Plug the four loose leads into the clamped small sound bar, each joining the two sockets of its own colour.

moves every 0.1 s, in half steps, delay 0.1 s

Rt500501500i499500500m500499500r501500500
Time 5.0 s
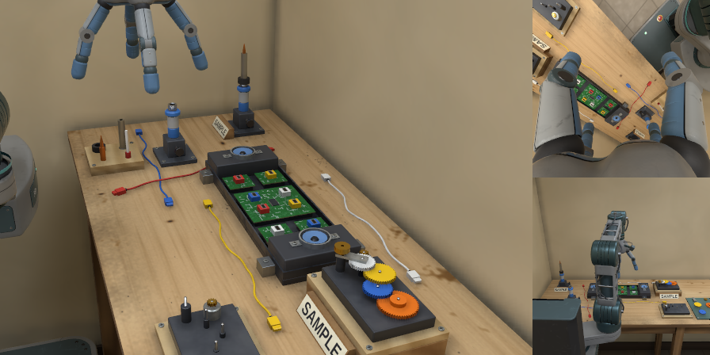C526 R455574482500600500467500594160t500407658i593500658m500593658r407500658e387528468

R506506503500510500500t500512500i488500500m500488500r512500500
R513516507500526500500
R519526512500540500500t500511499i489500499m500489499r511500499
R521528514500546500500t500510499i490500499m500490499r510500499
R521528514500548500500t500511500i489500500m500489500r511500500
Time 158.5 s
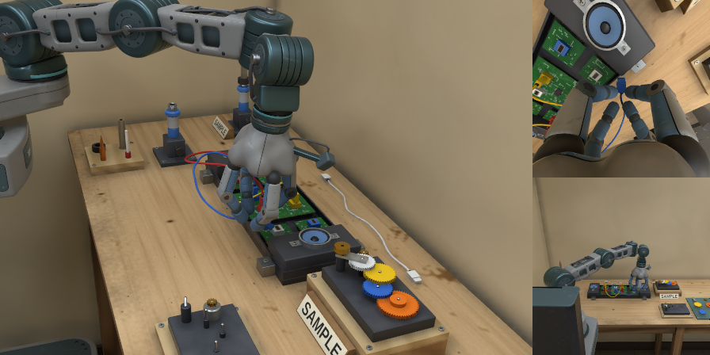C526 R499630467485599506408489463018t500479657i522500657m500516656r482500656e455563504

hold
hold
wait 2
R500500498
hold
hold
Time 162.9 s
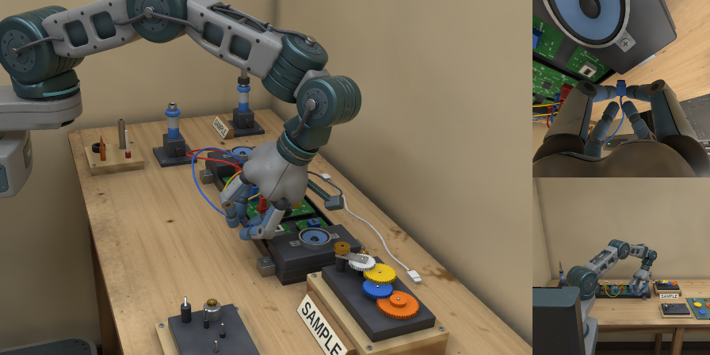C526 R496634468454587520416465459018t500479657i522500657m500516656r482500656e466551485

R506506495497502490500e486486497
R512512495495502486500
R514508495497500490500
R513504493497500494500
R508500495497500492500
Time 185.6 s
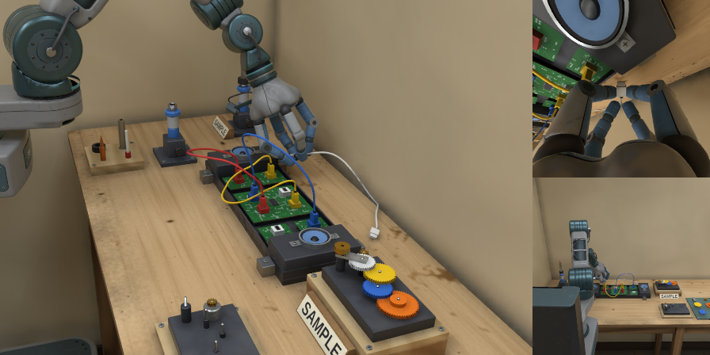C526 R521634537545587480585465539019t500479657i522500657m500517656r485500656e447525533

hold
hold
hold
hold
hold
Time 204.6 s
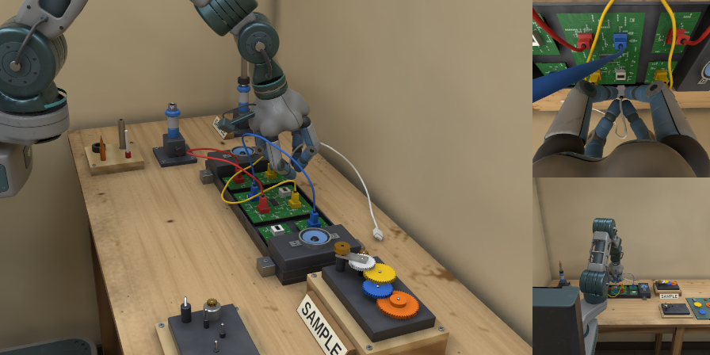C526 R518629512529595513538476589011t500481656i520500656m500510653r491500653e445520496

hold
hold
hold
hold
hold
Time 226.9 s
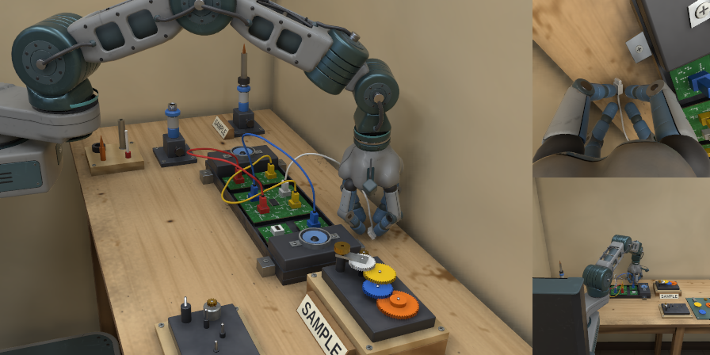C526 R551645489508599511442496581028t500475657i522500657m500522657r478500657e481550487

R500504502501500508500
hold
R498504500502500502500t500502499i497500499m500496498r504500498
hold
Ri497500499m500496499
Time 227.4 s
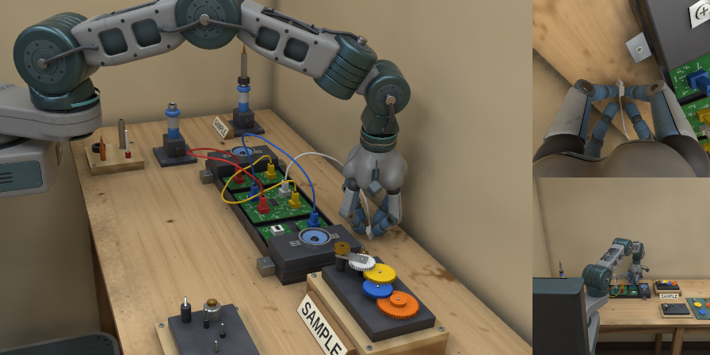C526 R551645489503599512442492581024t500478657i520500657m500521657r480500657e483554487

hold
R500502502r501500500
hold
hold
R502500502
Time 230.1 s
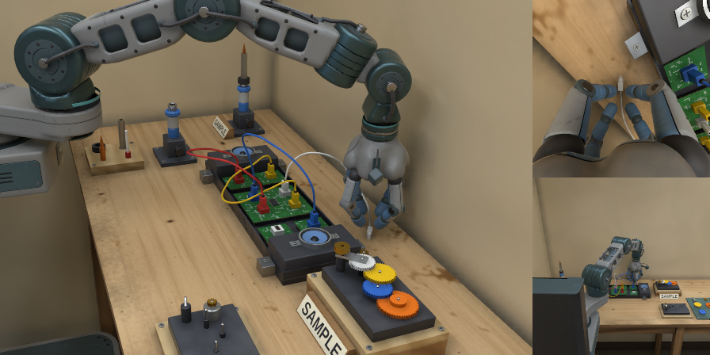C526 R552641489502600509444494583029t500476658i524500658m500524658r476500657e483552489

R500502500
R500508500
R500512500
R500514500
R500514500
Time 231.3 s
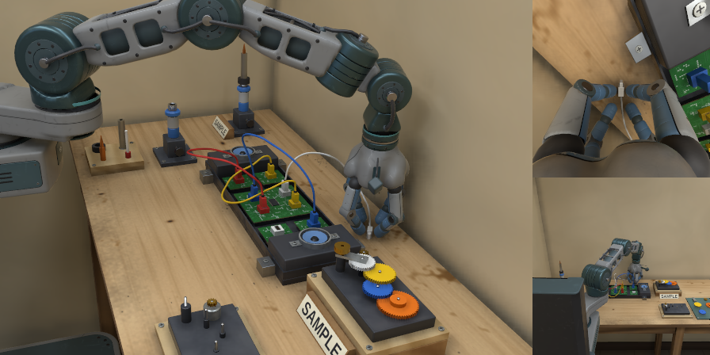C526 R552645489502600509444494583029t500476658i524500658m500524658r476500657e483555489

hold
Rt500506500i494500500m500495500
Rt500504500i495500500m500495500r505500500
Rt500502499i496500498m500497499r503500499
Rt500503498i496500497m500497498r503500498
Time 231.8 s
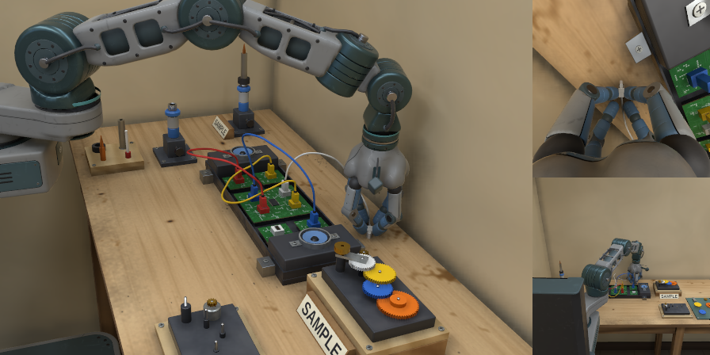C526 R552645489502600508444494583016t500482658i518500658m500517657r483500657e483555489

Rt500505498i494500497m500496498r504500498
Rr503500499
Rt500504499
hold
hold
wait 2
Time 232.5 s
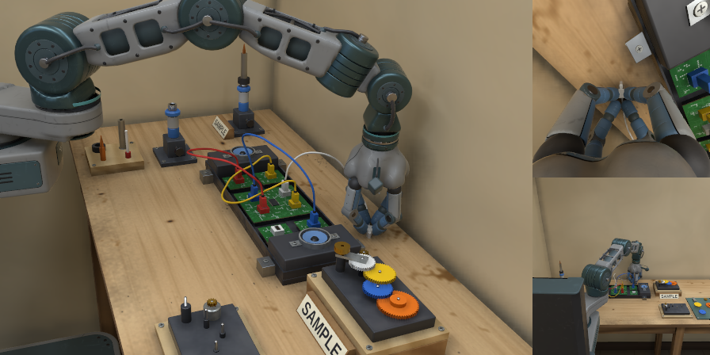C526 R552645489502600509444494583011t500484658i517500657m500513655r486500655e483555489

hold
hold
hold
hold
hold
Rt500502499i497500499m500501500r499500500
hold
hold
Rm500501500r499500500
hold
Rm500501500r499500500
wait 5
R500498500
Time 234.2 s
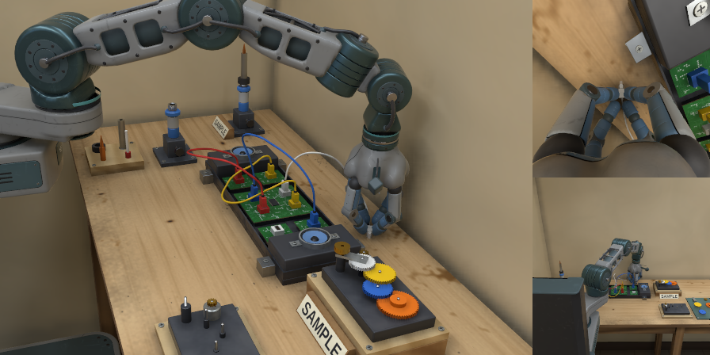C526 R552645489502600509444494583013t500483658i518500658m500515655r484500656e483555489

R500496500
R500494500
hold
R500496500
R500494500
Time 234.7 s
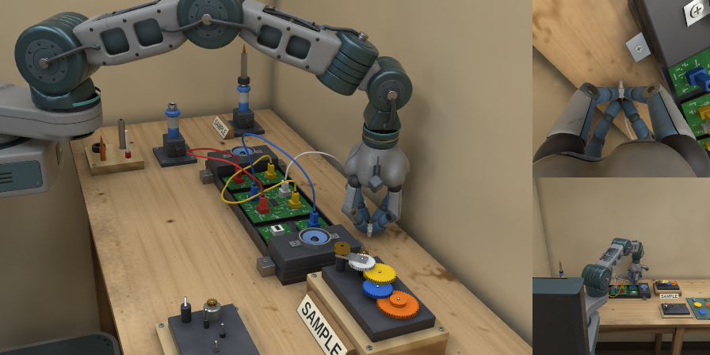C526 R552644489502600509444494583013t500483658i518500658m500515655r484500656e483554489

R500492502
R500494502
R500496500
hold
hold
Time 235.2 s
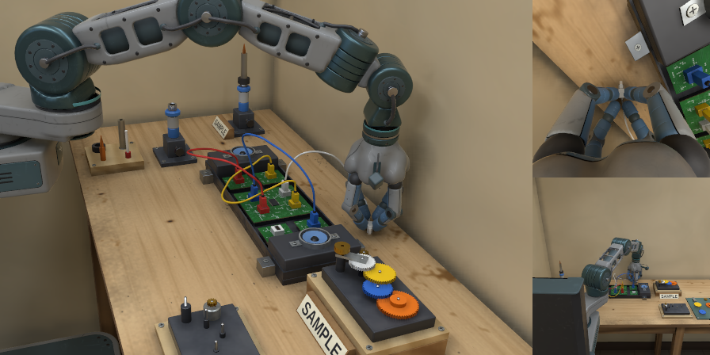C526 R552643489502600509444494583013t500483658i518500658m500515655r484500656e483554489

hold
R494474497500504500500
R487448493500508500500
R471432484500514500500
R456436474500520502500
R447454467500526502500
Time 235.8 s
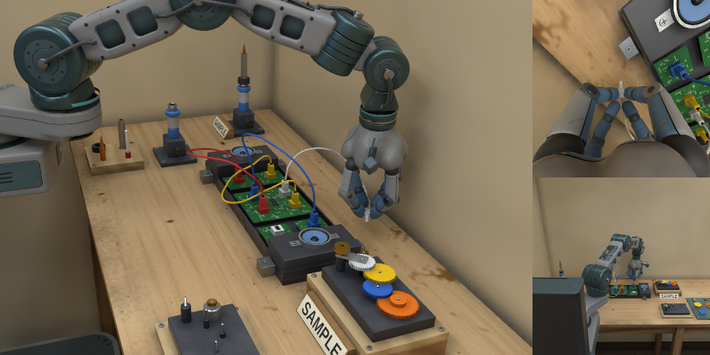C526 R549634488503600508449494586013t500483658i518500658m500515655r484500656e480546488

R448476470500526502500
R467492483500516500500
hold
R498502500
R500500500500500502500
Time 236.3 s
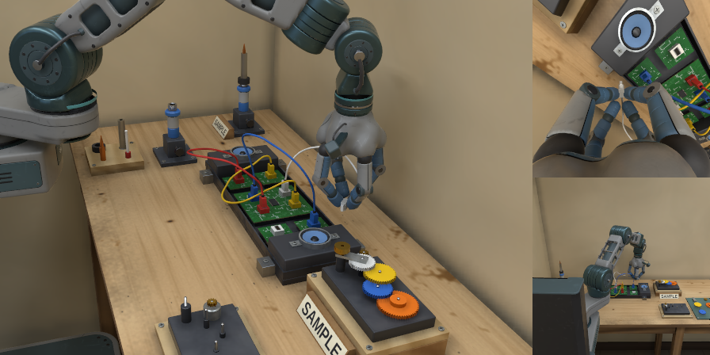C526 R539628482504600508464494593013t500483658i518500658m500515655r484500656e471534485

R500500500
hold
hold
R495508490
R492518479502500500500
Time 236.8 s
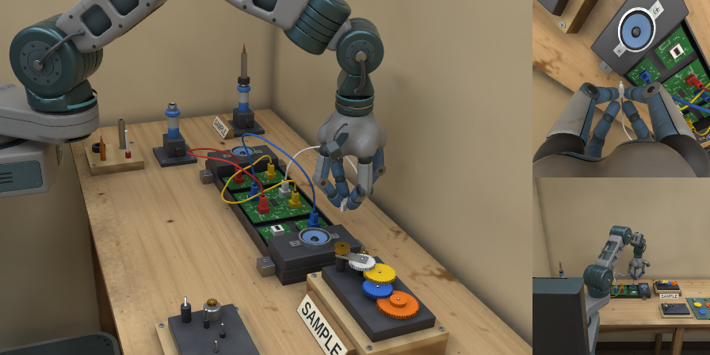C526 R539628482503600508464494593013t500483658i518500658m500515655r484500656e472534485

R490526477
R494526481
R497520492
R498514498498500500500
R500510502
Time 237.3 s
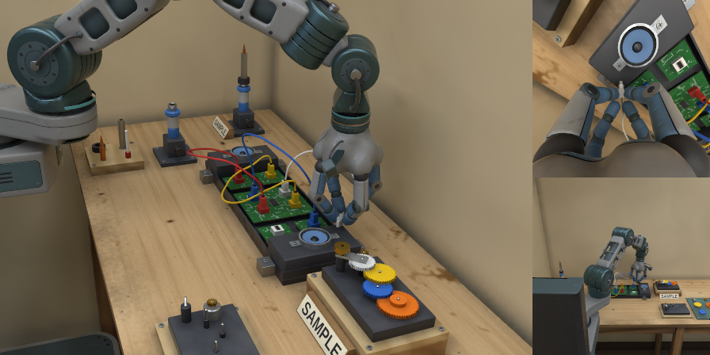C526 R538634478503600509464493593013t500484658i518500658m500515655r484500656e472536482

R500508502498500500500
R500510502498500502500
R500508502498500502500
hold
hold
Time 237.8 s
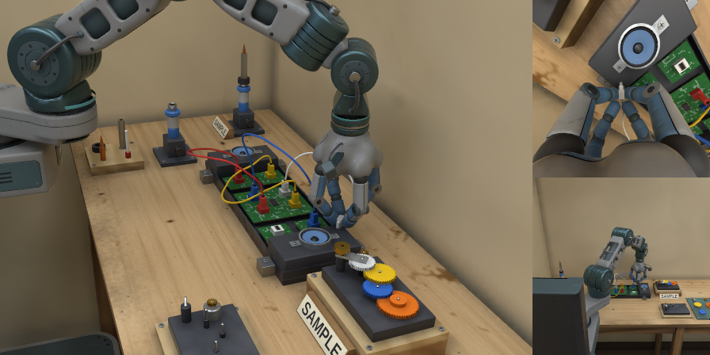C526 R538635478503600507464495593012t500484657i518500658m500515655r484500656e473536483

Rt500501500i498500500m500501500r499500500
hold
Ri498500499
Rr499500500
Rm500501500
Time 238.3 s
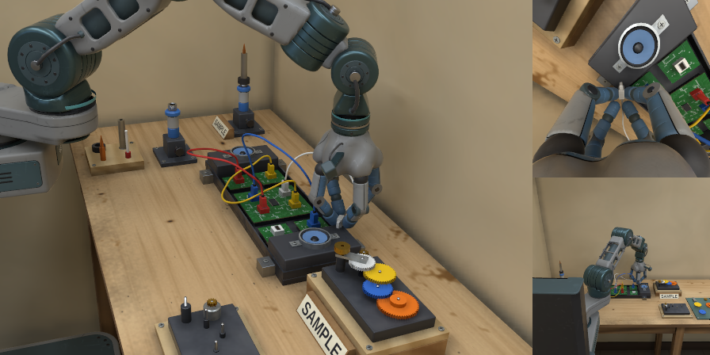C526 R538635478503600506464495593013t500484658i518500658m500515655r484500656e473536483

Rr499500500
Rr499500500
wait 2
R500500502
R500494500502502500500
R506482497510514495500
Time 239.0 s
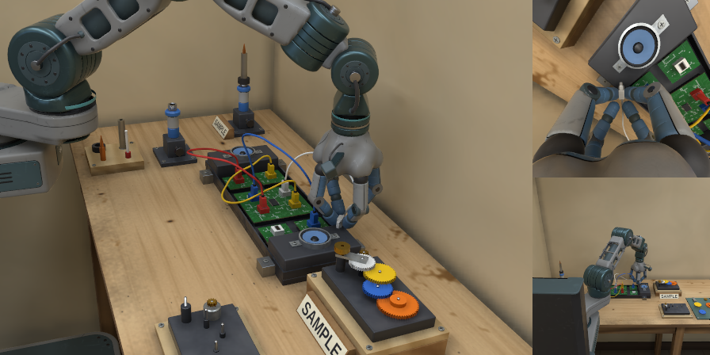C526 R538635478503600506464495593013t500483658i518500658m500515655r482500656e473536483

R515472489521530488500
R520478482528540482500m500501500r499500500
R522488482532546479500
R521496484532548475500
R519496484529548470500m500501500r499500500
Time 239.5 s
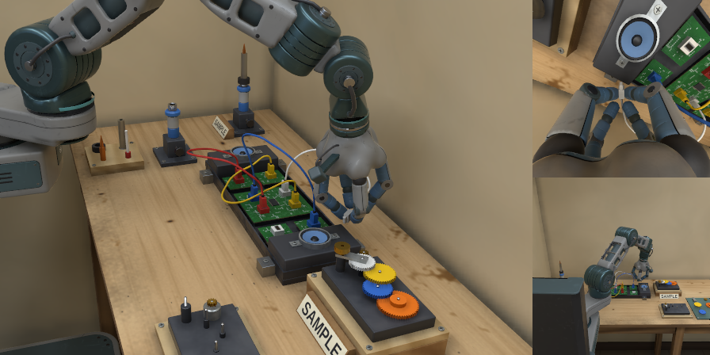C526 R543631475520595523492479597014t500483658i518500658m500516655r482500656e468534473

R517498483527548468500
R517502485525548468500m500501500r499500500
R515514485519544469500
R513524489514538473500
R506520495508522483500
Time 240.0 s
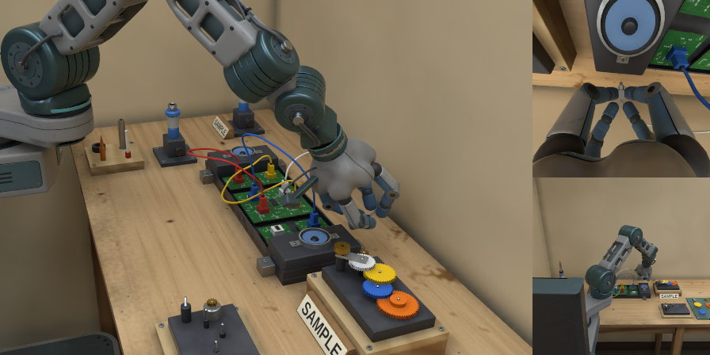C526 R548631472552581526519459589015t500483658i518500658m500517655r481500656e464531469

R502508498503508492500
R500500498500502498500
hold
R500500500
hold
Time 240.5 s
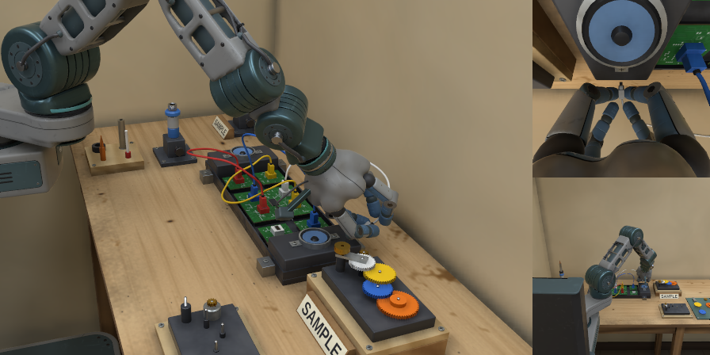C526 R549633471561576523525454585015t500483658i518500658m500517655r481500656e464531468

R494502499
R486506497500500498500
R483508492
R484504495
R490500497500500502500
R494498499500500504500
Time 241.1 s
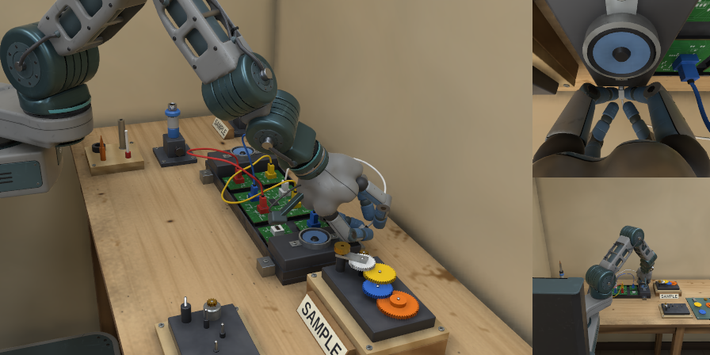C526 R546634470561576523524454585015t500483658i518500658m500517655r481500656e463531467

R496498498497500508500
R496496498495500514500
R498496500492500517500
R500496502492500519500
R500498500492500521500
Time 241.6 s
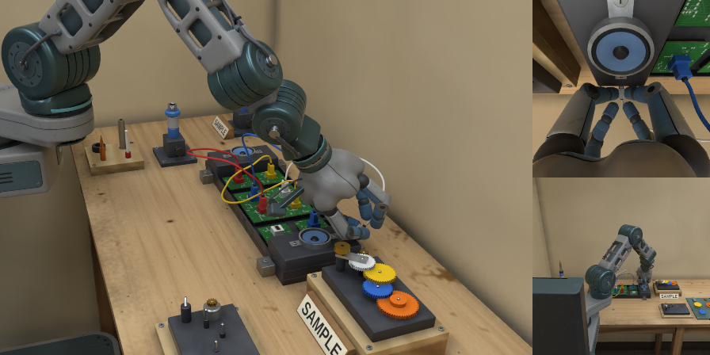C526 R545634470553582520529460587015t500483658i518500658m500517655r481500656e463529471

R500498500492500523500
R502498502490500523500
R502498502490500523500
R502498502490500523500
R502498500490500523500
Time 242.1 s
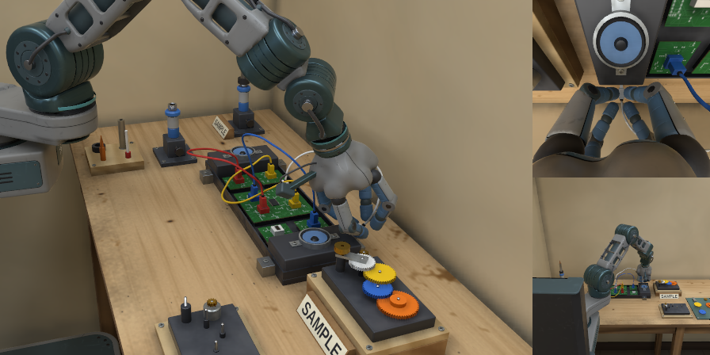C526 R545634469535593514536473589015t500483658i518500658m500517655r480500656e467531476

R502500500490500523500
R504502500490500523500
R502502500490500523500
R502502500492500523500
R502500502490500523500
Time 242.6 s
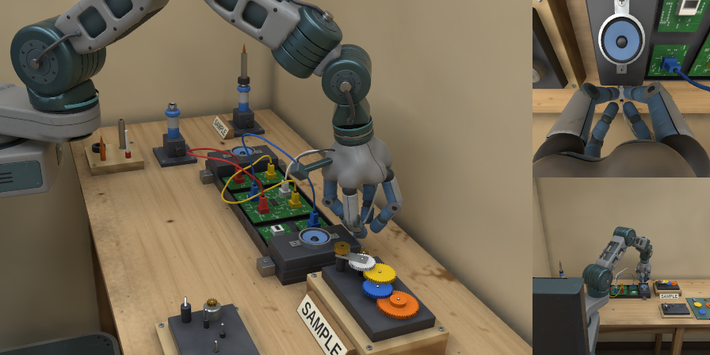C526 R545634469517598506539487591015t500483658i518500658m500517655r480500656e472536480

R502502502490500523500
R502502502490500525500
R502502500490500525500
R506502503493500515500
R508500505498500502500
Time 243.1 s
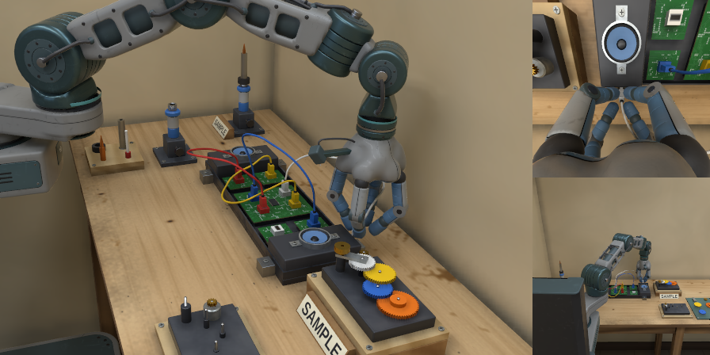C526 R545635469494600498540505591015t500483658i518500658m500517655r480500656e482550486

R508490503503500488500
R504476500508500477500
R500474500510500479500
R498484500507500489500
R500498500
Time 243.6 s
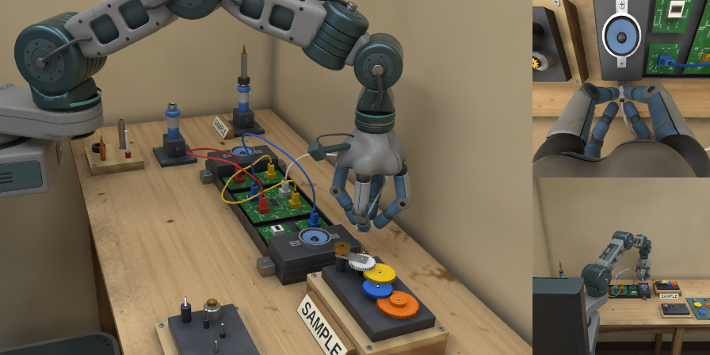C526 R546631470506600502540496591015t500483658i518500658m500517655r480500656e476541483

hold
hold
hold
R500502500
R500512500
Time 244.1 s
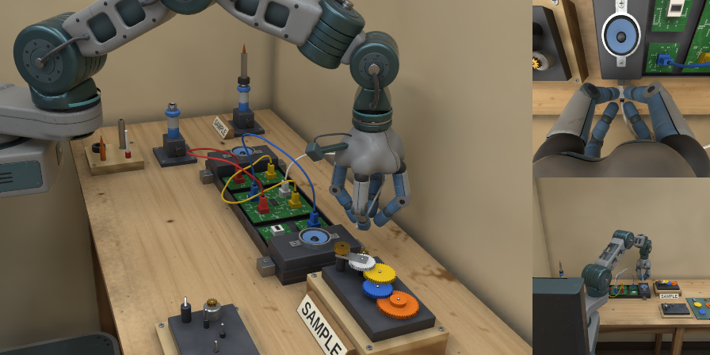C526 R546631470506600502540495591015t500483658i518500658m500517655r480500656e476541483

R498520500
R494520499
R492512497
R492504497498500502500
R494502497497500506500
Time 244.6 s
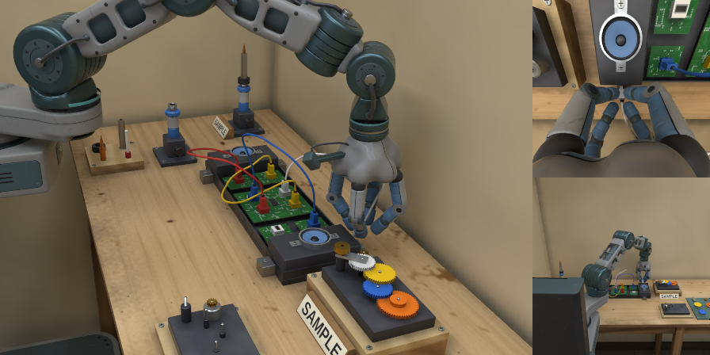C526 R545635469506600502540496591015t500483658i518500658m500517655r480500656e476541483

R498502500497500510500
R500502500495500512500
R500502500495500512500
R500502500495500512500
R502502502497500506500m500501500r499500500
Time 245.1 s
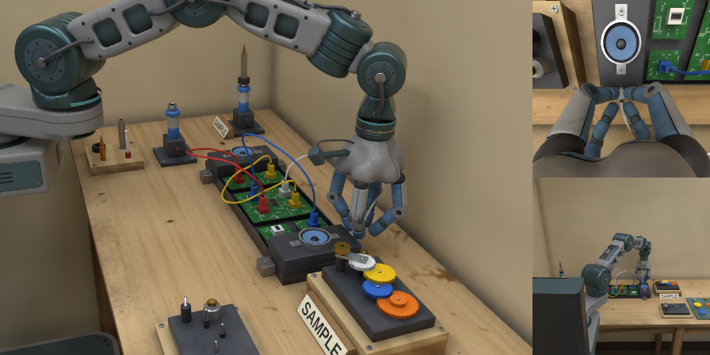C526 R545635469496600499540503591015t500483658i518500657m500517655r480500656e480547485

R506498503500500498500
R506484501505500488500
R502472500508500483500m500501500r499500500
R498478500505500486500
Rm500501500r499500500
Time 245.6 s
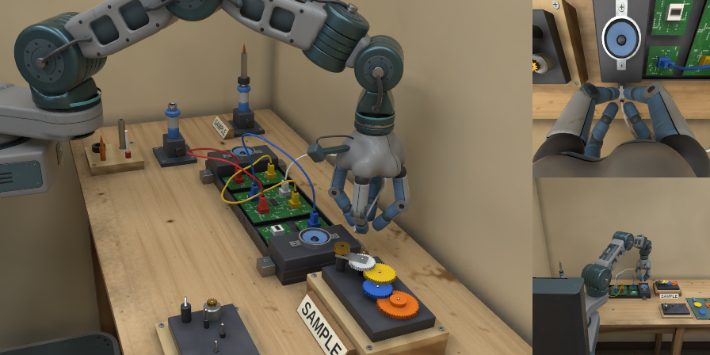C526 R545631470504600502540497591016t500483658i518500658m500519655r479500656e477541484

hold
hold
hold
R500498500
Ri499500500m500501503r501500502
R500492500
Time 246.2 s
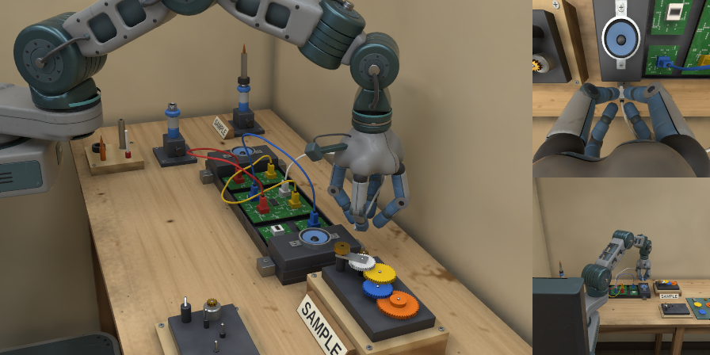C526 R546631470505600502540497591017t500483658i518500658m500519655r479500656e476541484

R498486500500498498500m500500502r502500501
R490478495503484492500m500496500r504500500
R479474488507466489500m500495500r505500500
R465480485509448487500m500495500
R459492486509436489500m500495500r505500500
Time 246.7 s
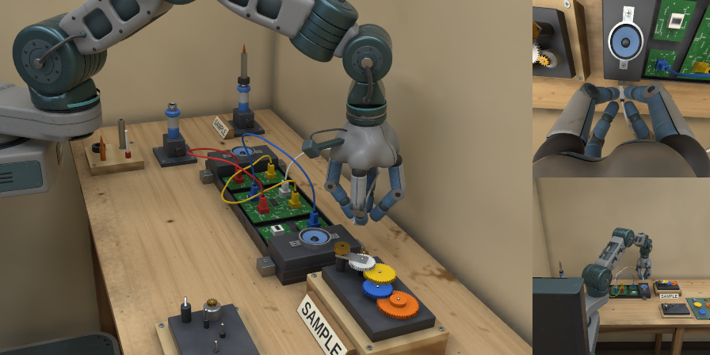C526 R543627468510599506524492597014t500483658i519500658m500517657r483500657e470534480

R455498490509432491500m500495500r505500500
R455498488511430493500m500495500r505500500
R455498486513430493500m500500499r505500500
R453498486514430495500i497500499m500498499r501500500
R453498490514432495500t500507497i488500495m500489495r509500495
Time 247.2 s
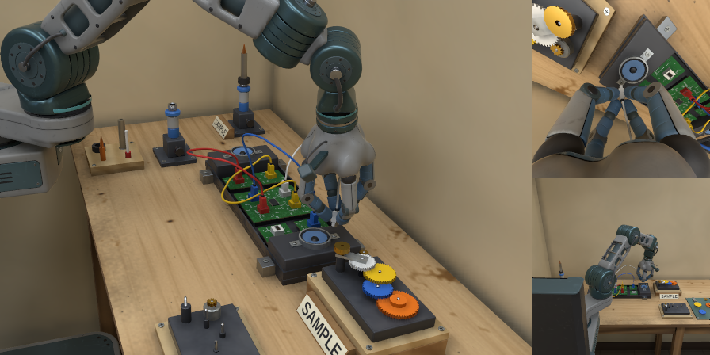C526 R531626466510597521463484592012t500483658i519500658m500514658r488500658e464531469

R450500494516432497500t500512494i480500490m500481490r517500490
R448502502518432500500t500516491i475500486m500477486r522500486
R447504510522434502500
R450506524526440504500t500514492
R451512536525450508500m500480487
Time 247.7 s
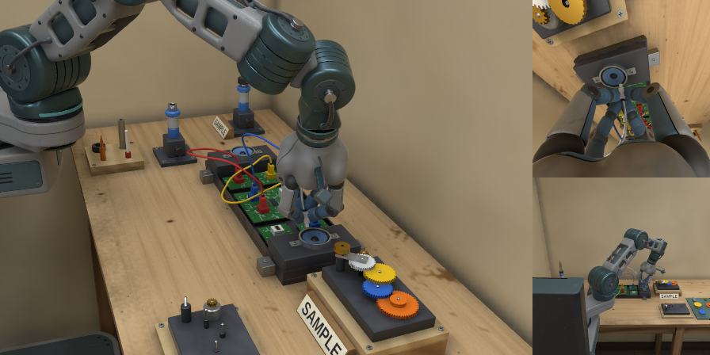C526 R518626466493592538418473551004t500487656i517500658m500510656r491500656e464538459

R460524545521472508500
R474530546516490505500
R486522529t500510495i479500489m500483490r516500490
Rt500508496i483500491m500486492r513500492
hold
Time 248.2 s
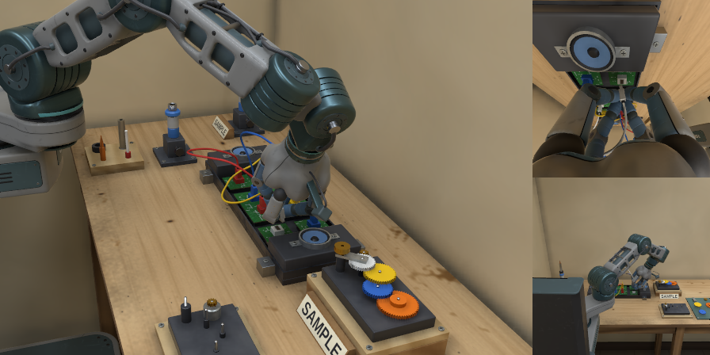C526 R510631476482586548412464531004t500487656i517500658m500510656r491500656e466542458

hold
R500502502500502502500r513500492
R497512510501506510500
R497520516501510516500
R499520512501508512500
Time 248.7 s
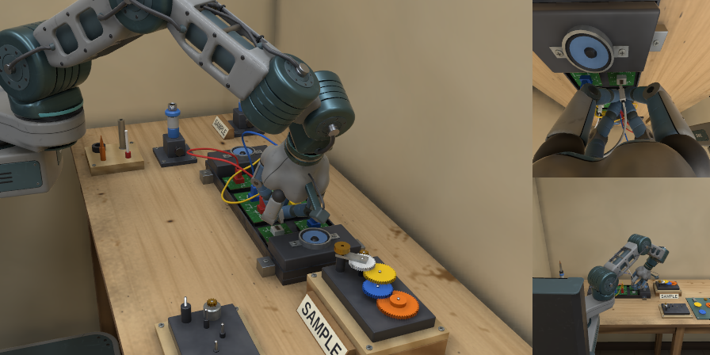C526 R510632477479585549415460533004t500487656i518500658m500510656r491500656e469545458

R500514504
R498508498
R500508500
hold
R500506500
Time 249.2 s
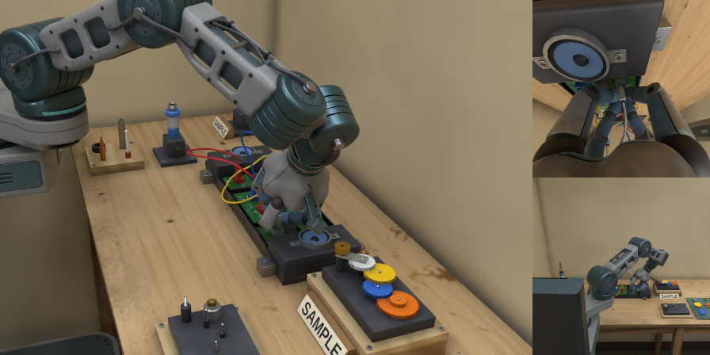C526 R510635478477584550417457535004t500487656i518500658m500510656r491500656e470547458

Rt500510495i480500489m500484490r515500490
Rt500511494i478500488m500482489r517500489
Rt500513493i476500486m500480487r519500487
Rr519500488
hold
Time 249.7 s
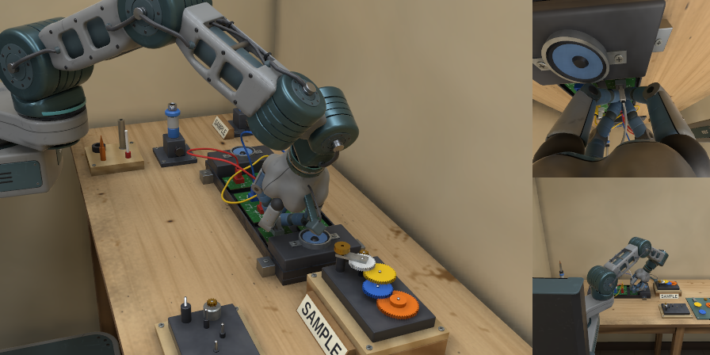C526 R510636478477584549417457535003t500487656i517500658m500510656r491500656e470547458

R500502502
R500498502498500500500
R500498504496500500500
R500498504494498497500t500510495i479500489m500483490r516500491
R498500504t500508496i483500491m500486492r513500493
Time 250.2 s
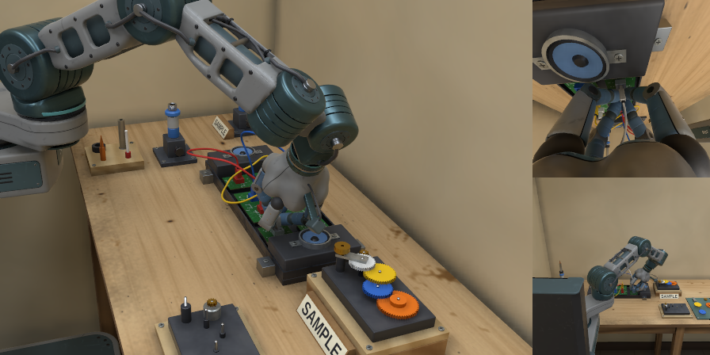C526 R509635478478585548417458536003t500487656i517500658m500510656r491500656e469544460

R500502502
R500506500
R500506500t500509496i481500490m500485491r514500491
R500506500t500511495i479500489m500483490r516500490
Rt500512494i477500487m500481488r518500488
